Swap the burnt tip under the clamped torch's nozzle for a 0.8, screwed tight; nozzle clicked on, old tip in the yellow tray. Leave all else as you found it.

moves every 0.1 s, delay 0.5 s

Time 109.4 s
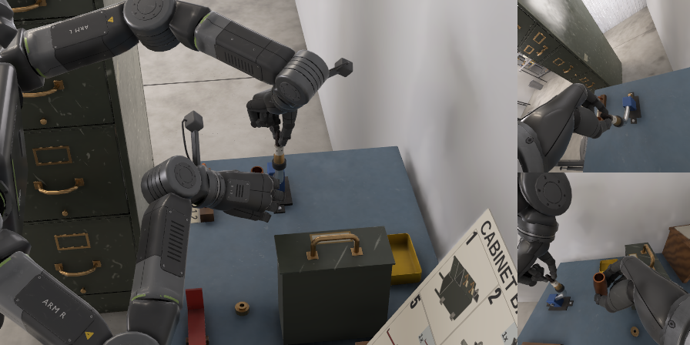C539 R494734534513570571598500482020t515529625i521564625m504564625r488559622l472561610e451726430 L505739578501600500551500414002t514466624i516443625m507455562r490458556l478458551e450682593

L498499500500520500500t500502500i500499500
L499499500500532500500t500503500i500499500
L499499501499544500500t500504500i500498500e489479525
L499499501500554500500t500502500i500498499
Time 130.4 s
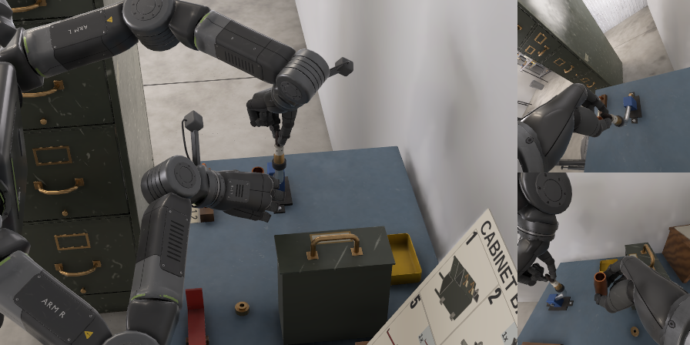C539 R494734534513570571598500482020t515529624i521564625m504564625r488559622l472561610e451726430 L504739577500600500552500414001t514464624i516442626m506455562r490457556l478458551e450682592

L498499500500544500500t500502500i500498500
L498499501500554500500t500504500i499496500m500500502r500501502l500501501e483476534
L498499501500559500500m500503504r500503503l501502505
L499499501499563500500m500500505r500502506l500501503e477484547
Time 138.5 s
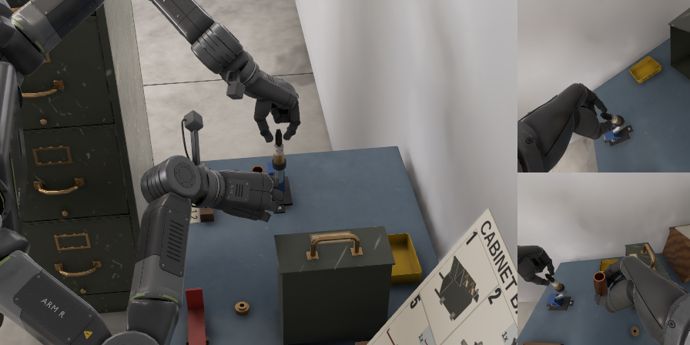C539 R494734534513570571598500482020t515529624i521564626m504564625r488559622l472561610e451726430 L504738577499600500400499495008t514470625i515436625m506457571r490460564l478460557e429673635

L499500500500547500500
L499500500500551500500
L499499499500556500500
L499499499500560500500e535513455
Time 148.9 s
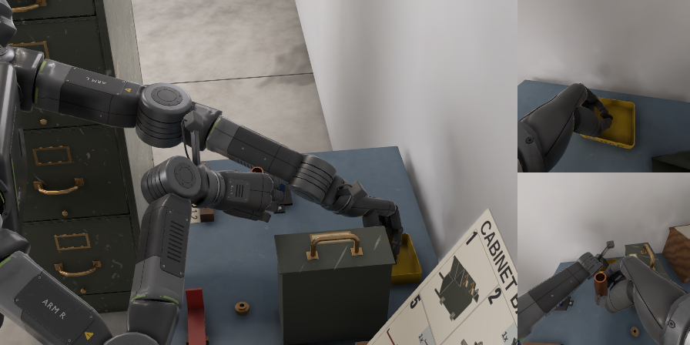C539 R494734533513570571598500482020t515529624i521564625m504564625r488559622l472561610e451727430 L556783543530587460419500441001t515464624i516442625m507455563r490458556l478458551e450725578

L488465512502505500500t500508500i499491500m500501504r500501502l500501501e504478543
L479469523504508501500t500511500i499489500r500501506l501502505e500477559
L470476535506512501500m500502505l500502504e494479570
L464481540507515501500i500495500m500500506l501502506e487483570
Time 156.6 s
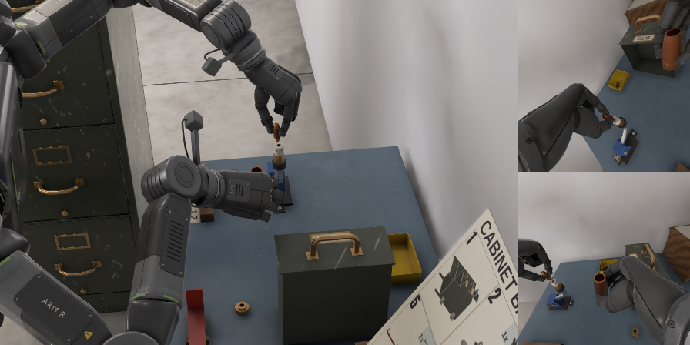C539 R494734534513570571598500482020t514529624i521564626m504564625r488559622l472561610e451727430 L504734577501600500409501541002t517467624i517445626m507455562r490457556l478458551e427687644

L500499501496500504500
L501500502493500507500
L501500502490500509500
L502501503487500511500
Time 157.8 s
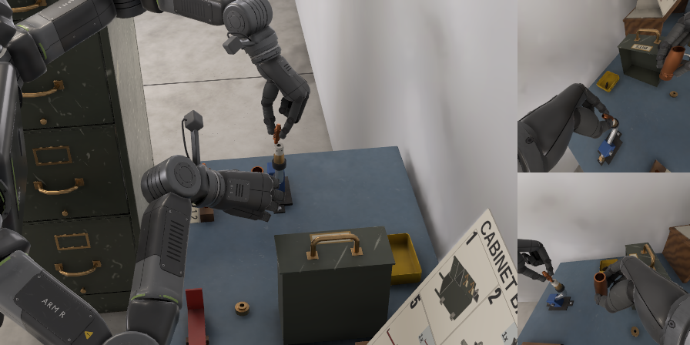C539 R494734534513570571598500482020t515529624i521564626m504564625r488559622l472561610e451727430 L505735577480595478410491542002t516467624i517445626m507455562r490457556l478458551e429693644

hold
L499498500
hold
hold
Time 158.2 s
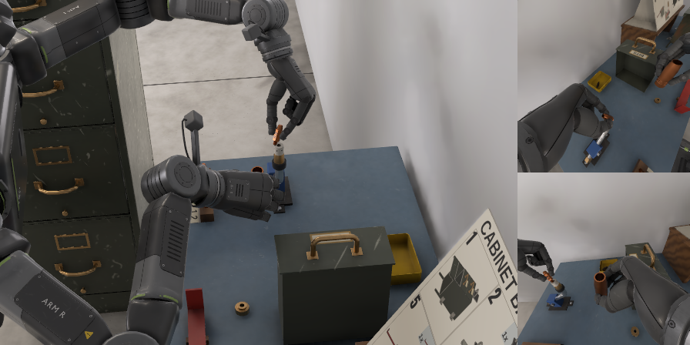C539 R494734534513570571598500482020t515529624i521564626m504564625r488559622l472561610e451727430 L505736578466587464412484544002t516467624i517445626m507455562r490457556l478458551e432699642

L499500500
L500503500
L500505500
L499506500
L499505500
L498505500
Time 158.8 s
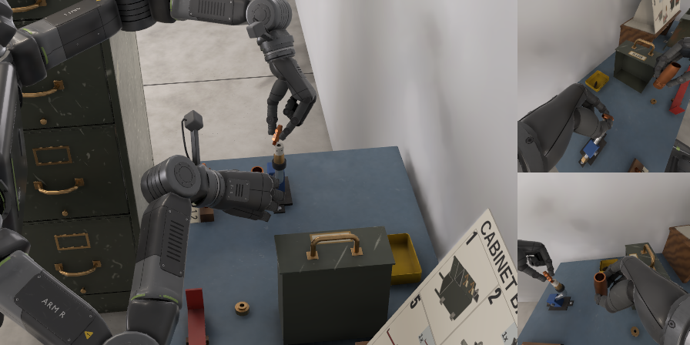C539 R494734534513570571598500482020t515529624i521564626m504564625r488559622l472561610e451727430 L505736578463585462412483545002t516467624i517445626m507455562r490457556l478458551e432700642

L499504500
hold
hold
hold
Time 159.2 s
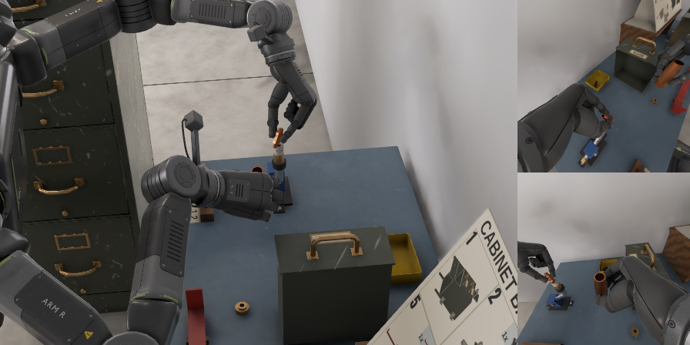C539 R494734534513570571598500482020t515529624i521564626m504564625r488559622l472561610e451727430 L506739578463585462412483545002t516467624i517445626m507455562r490457556l478458551e432701642

L499495500e499494500
L499490500
L499487500502500498500
L498489500504500496500
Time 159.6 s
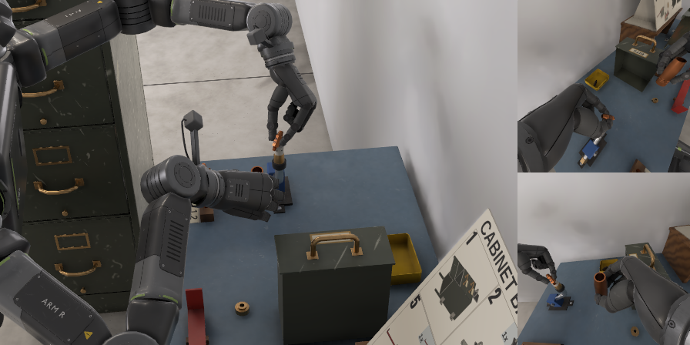C539 R494734534513570571598500482020t515529624i521564626m504564625r488559622l472561610e451727430 L505740578463585461412483545002t517467624i517445626m507455562r490457556l478458551e432702642

L497492499507500493500
L497495498509500491500
L497496498512499489500
L497495497514500487500
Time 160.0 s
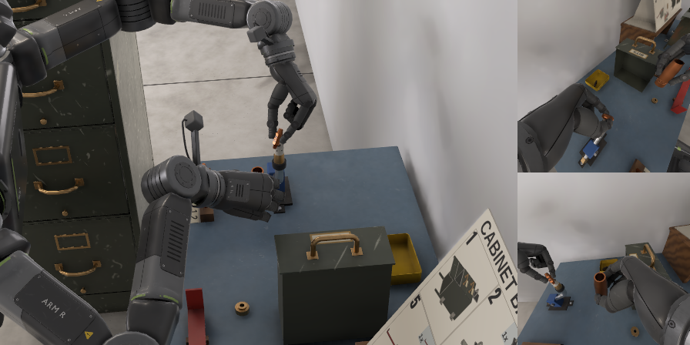C539 R494734534513570571598500482020t515529624i521564626m504564625r488559622l472561610e451727430 L506738578463585462412482545002t516467624i517445626m507455562r490457556l478458551e432700642

L497495497515500486500
L497496498514500487500
L497497498513499488500
L497497498512500489500
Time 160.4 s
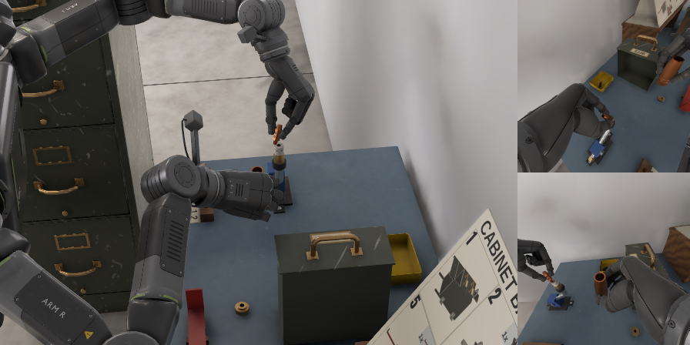C539 R494734534513570571598500482020t515529624i521564626m504564625r488559622l472561610e451727430 L505736578472591470411487543002t516467624i517445626m507455562r490457556l478458551e431697643

L497497498510500491500e498489499
L498498499507500494500
hold
L499499500501500499500
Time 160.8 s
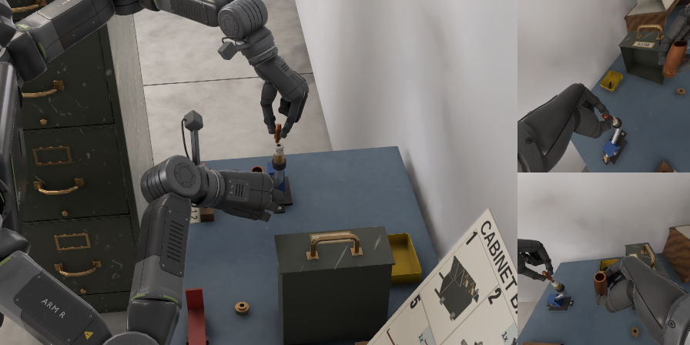C539 R494734534513570571598500482020t515529624i521564626m504564625r488559622l472561610e451727430 L505735578489599488409495541002t516467624i517445626m507455562r490457556l478458551e429691644

hold
hold
hold
L499499499
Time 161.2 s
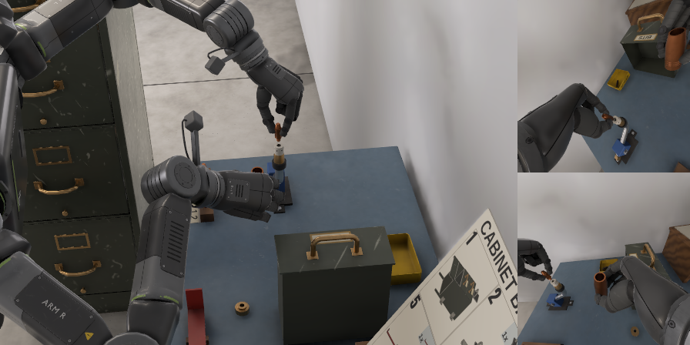C539 R494734534513570571598500482020t515529624i521564626m504564625r488559622l472561610e451727430 L505735578500600500409500540002t516467624i517445626m507455562r490457556l478458551e428687644

L499501498
L498503497
L498504498
L498504499
L499504500
L499504500
L499504500
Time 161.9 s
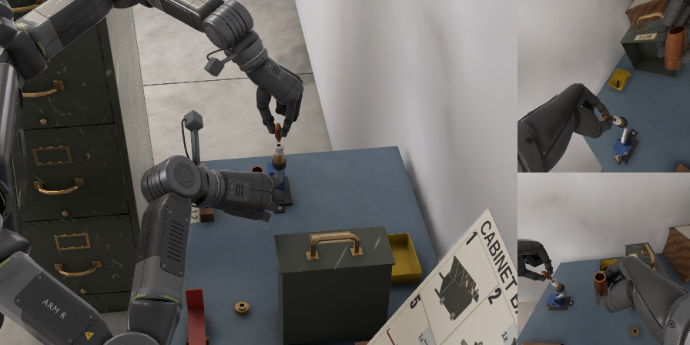C539 R494734534513570571598500482020t515529624i521564626m504564625r488559622l472561610e451727430 L505735577500600500409500540002t516467624i517445626m507455562r490457556l478458551e428687644

L499499500
hold
hold
hold
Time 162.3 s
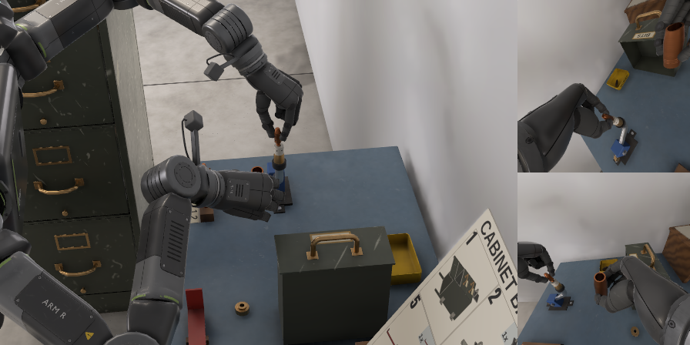C539 R494734534513570571598500482020t515529624i521564626m504564625r488559622l472561610e451727430 L505737577500600500409500541002t516467624i517445626m507455562r490457556l478458551e428688644

hold
hold
hold
hold
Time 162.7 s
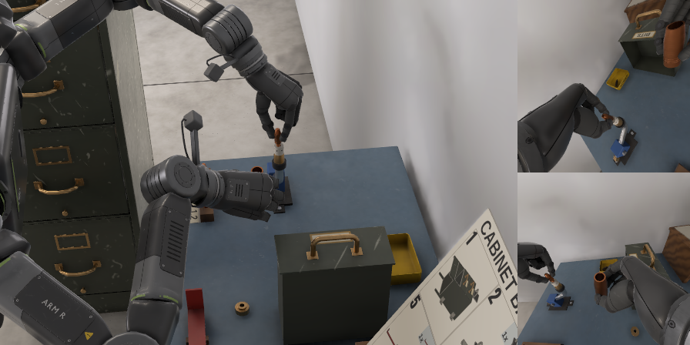C539 R494734534513570571598500482020t515529624i521564626m504564625r488559622l472561610e451727430 L505737577500600500409500540002t516467624i517445626m507455562r490457556l478458551e428688644

L499498500
hold
L500499501
hold
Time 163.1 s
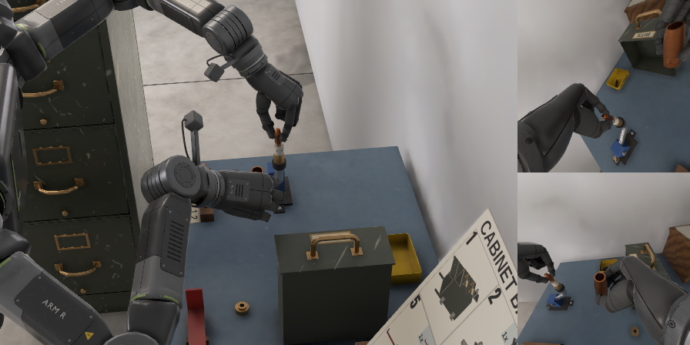C539 R494734534513570571598500482020t515529624i521564626m504564625r488559622l472561610e451727430 L505737577500600500409500541002t516467624i517445626m507455562r490457556l478458551e428688644

L499501500
hold
L499502500
L499503500
L499499500
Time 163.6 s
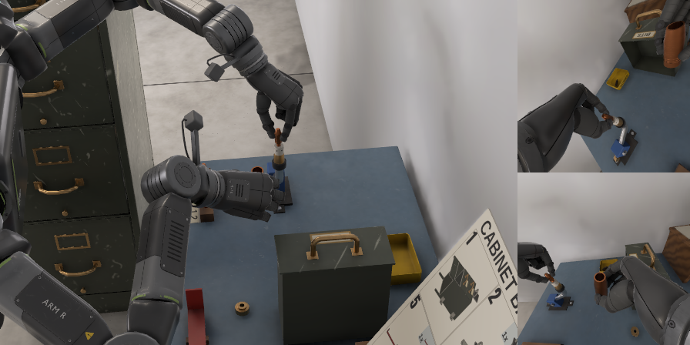C539 R494734534513570571598500482020t515529624i521564626m504564625r488559622l472561610e451727430 L505737577500600500409500540002t516467624i517445626m507455562r490457556l478458551e428688644

hold
hold
hold
hold
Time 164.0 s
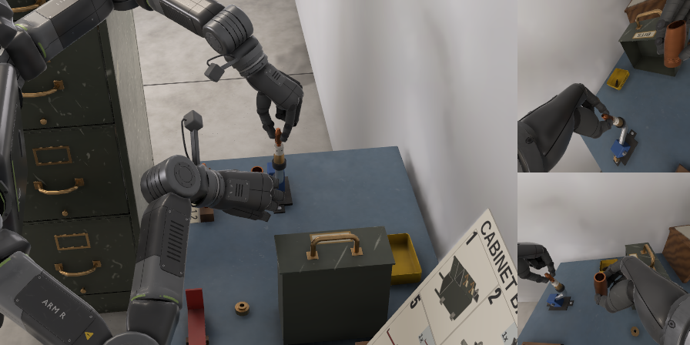C539 R494734534513570571598500482020t515529624i521564626m504564625r488559622l472561610e451727430 L505737577500600500409500540002t516467624i517445626m507455562r490457556l478458551e428688644

hold
hold
L499499500
L498498501
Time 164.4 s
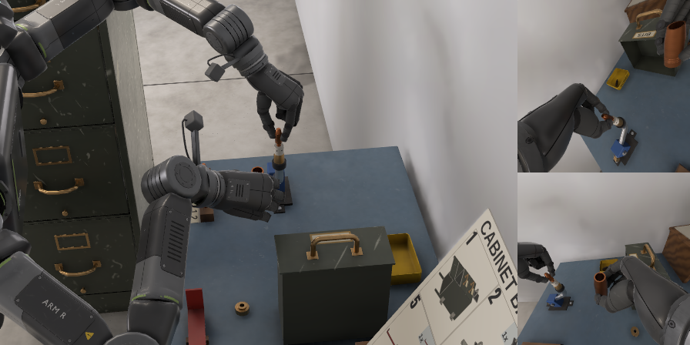C539 R494734534513570571598500482020t515529624i521564626m504564625r488559622l472561610e451727430 L505737577500600500409500540002t516467624i517445626m507455562r490457556l478458551e428688644

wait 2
L499499500
L499500500
L499501500
L499502500
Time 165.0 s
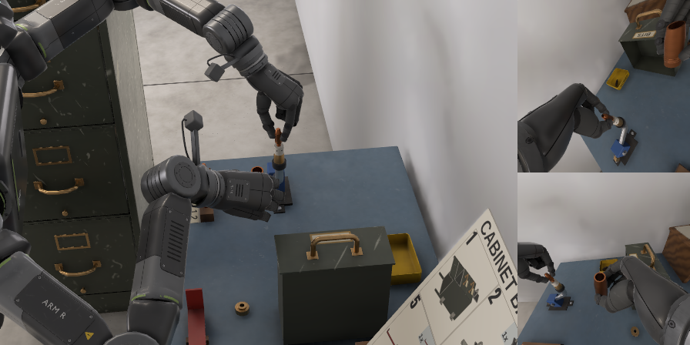C539 R494734534513570571598500482020t515529624i521564626m504564625r488559622l472561610e451727430 L505737577500600500409500540002t516467624i517445626m507455562r490457556l478458551e428688644

L499503500
L499503500
hold
hold
L499499500
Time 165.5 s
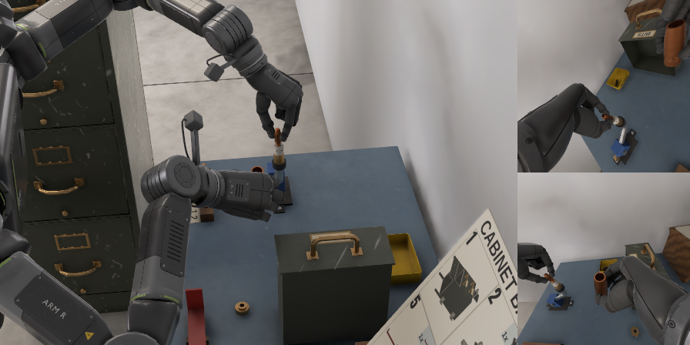C539 R494734534513570571598500482020t515529624i521564626m504564625r488559622l472561610e451727430 L505738577500600500409500541002t516467624i517445626m507455562r490457556l478458551e428689644

hold
hold
hold
hold
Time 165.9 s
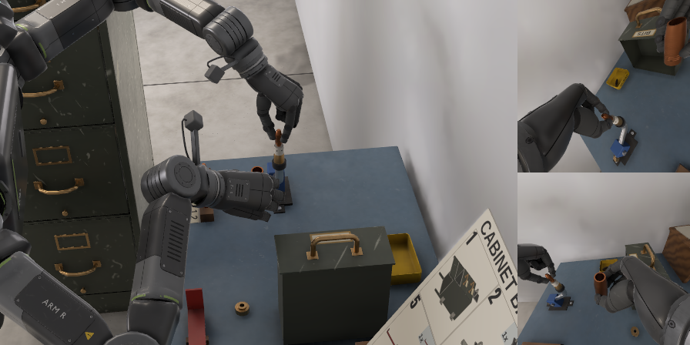C539 R494734534513570571598500482020t515529624i521564626m504564625r488559622l472561610e451727430 L505738577500600500409500540002t516466624i517445626m507455562r490457556l478458551e428689644

hold
L498499499500508499500
L498499499500517500500
L498499499500530500500
L498499499500540500500
L498499499500548500500t501487495i502515494
L498499499500552500500
L498499499500556500500
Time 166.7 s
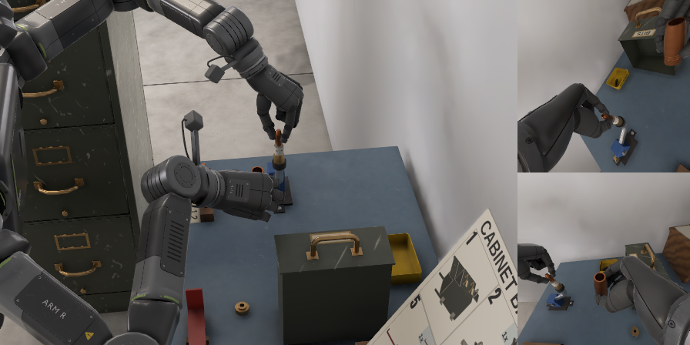C539 R494734534513570571598500482020t515529624i521564626m504564625r488559622l472561610e451727430 L505738577500600500410500543002t516467624i517445626m507455562r490457556l478458551e428689644

L498499499500557499500
L498499499500557499500
L498499499500558499500
L497499499500547500500e527493448
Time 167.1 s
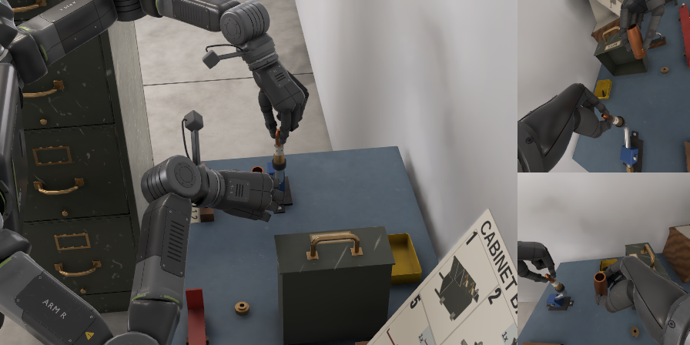C539 R494734534513570571598500482020t515529624i521564626m504564625r488559622l472561610e451727430 L505738577500600500446500584002t516466624i517445626m507455562r490457556l478458551e432698642

L498499499501526500500
L498498500t501487496i502513495
hold
hold
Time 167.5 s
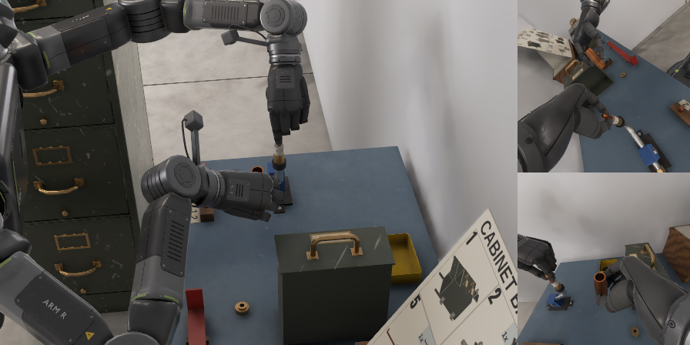C539 R494734534513570571598500482020t515529624i521564626m504564625r488559622l472561610e452727430 L505738577500600500508500600002t516467624i517445626m507455562r490457556l478458551e441702631

L499499501501496500500t500490498i501510497
L499499502500492500500t500497499i500503499
L499499502500486499500t500501500i500499500
L499499503500480499500
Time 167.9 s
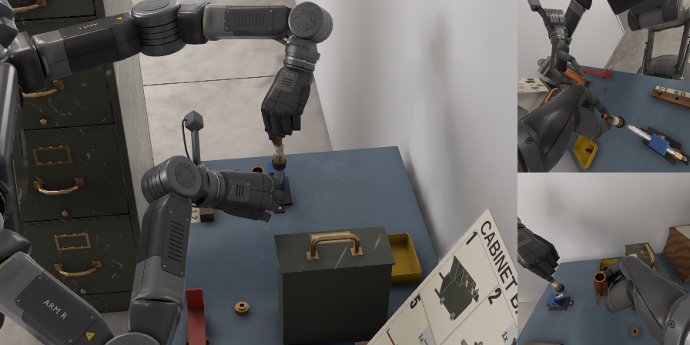C539 R494734534513570571598500482020t515529624i521564626m504564625r488559622l472561610e451727430 L504738576500600499549501587003t516468624i517446626m507455562r490457556l478458551e447700618

L499499502500467499500t501502500i500499500
L499499502500456500500t501503500i500498500e475500542
L499499502500446500500t500505500i499495499m500500502r500501501l500501501
L498498501500443500500t500503500i499492498r500501502l500500503e466486541
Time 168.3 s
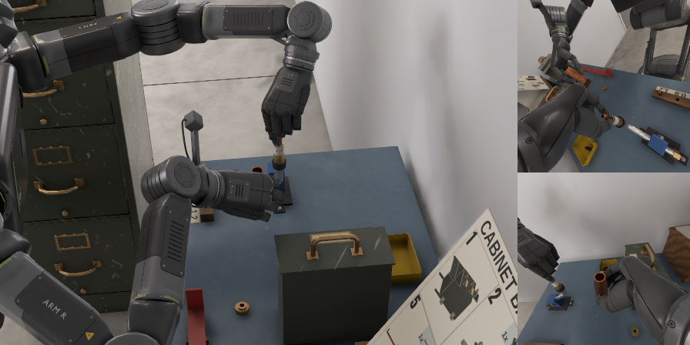C539 R494734534513570571598500482020t515529624i521564626m504564625r488559622l472561610e451727430 L504738576500600500545500589003t516468624i516445626m507455562r490457556l478458551e447700619

L498498500499444499500t499500500i498493498m500502507r500502506l500501504
L498498499499448499500t499498500m499502508r500501504l501502506e478475520
L499499499499452499500t499497500i499500501r501503504l501502503
L500499500499454500500i500502501m500499504r501502503l500501502
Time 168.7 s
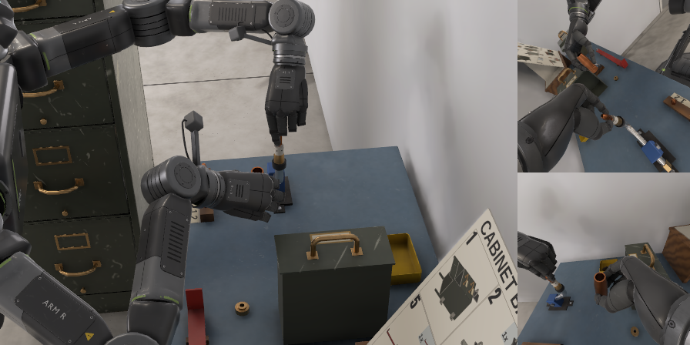C539 R494734533513570571598500482020t515529624i521564626m504564625r488559622l472561610e451727430 L504739577500600501507499600007t516470624i516442626m507455562r490457556l478458551e440702632

L499499499499453500500m500500502r500501503l500500502e498474495
L499499499499452500500m500500502e503470487
L499498499500449499500m500500502r500499503l501501502
L500498500500447500500r500499502l501500501
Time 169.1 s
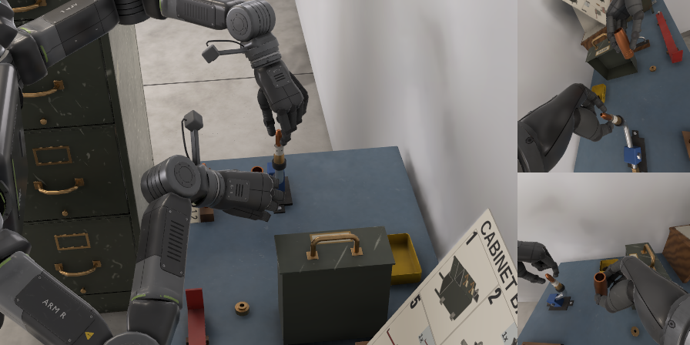C539 R494734534513570571598500482020t515529624i521564626m504564625r488559622l472561610e452727430 L504738577500600501439500579012t516472624i515434624m507457569r490459561l478459555e430695644

L500498500500442500500l501501501
L500499500500439500500e527484455
L499499499500437500500
Rt501516495i500490497m501496499 L499498499500436500500
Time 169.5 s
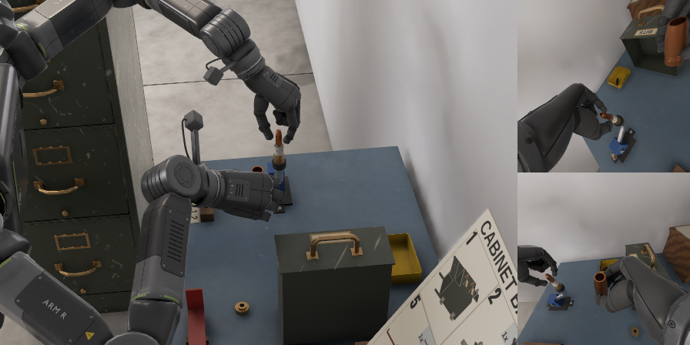C539 R494734534513570571598500482020t515529624i521564626m504564625r488559622l472561610e452727430 L504739577500600500404500530009t515470624i515436625m506457573r490461564l478460558e428685643

L498499499500436501500e526504448
L499499500500435501500
L498500500500436501500e520509447
L497501500500437501500e515507447
